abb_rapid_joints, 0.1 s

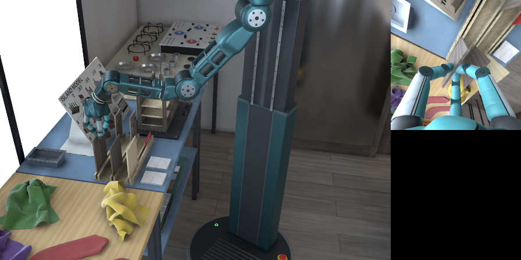R joints 46 35 69 -14 -66 -159, 445 -421 178, 0 -1 -100, -40 92 -1, 1, tips 0 -13 152, 6 3 149, -6 3 151. Torso joints 845. Base. Camera 1406 690 1120, -69 -48 -54, -58 82 1
MoveAbsJ [46.5,35.2,68.6,-14.1,-65.7,-158.8], vmax, fine, tool0;
g_MoveTo 0.9;
Set_thumb [0.0,-13.1,152.5];
Set_index [5.8,3.3,149.3];
Set_middle [-5.5,3.2,150.6];
Set_torso [845.0];
Set_base [0.0,0.0,0.0];

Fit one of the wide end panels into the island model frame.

MoveAbsJ [48.2,34.2,76.0,-14.9,-72.5,-158.2], vmax, fine, tool0;
g_MoveTo 23.9;
Set_thumb [0.0,13.9,134.7];
Set_index [-19.2,-11.6,128.3];
Set_middle [21.5,-11.8,126.6];
